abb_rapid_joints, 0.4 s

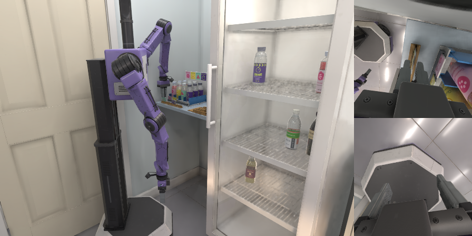R joints 28 -4 37 35 49 27 -93, 199 -90 468, 0 0 -100, 0 -100 0, 94. L joints 145 19 -57 129 59 -30 30, 214 523 963, 0 0 -100, 79 61 0, 14. Torso joints 840. Base. Camera 263 -1273 1341, 3 95 -30, 100 -4 -2
T_ROB_R: MoveAbsJ [27.9,-3.7,37.2,34.9,48.8,27.4,-92.8], vmax, fine, tool0;
T_ROB_R: g_MoveTo 94.0;
T_ROB_L: MoveAbsJ [145.2,18.8,-57.4,129.1,59.1,-29.7,29.6], vmax, fine, tool0;
T_ROB_L: g_MoveTo 13.9;
Set_torso [840.0];
Set_base [0.0,0.0,0.0];

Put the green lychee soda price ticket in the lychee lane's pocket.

T_ROB_R: MoveAbsJ [27.9,-3.7,37.2,34.9,48.8,27.3,-92.8], vmax, fine, tool0;
T_ROB_L: MoveAbsJ [144.8,21.2,-56.3,128.5,59.4,-27.3,27.7], vmax, fine, tool0;
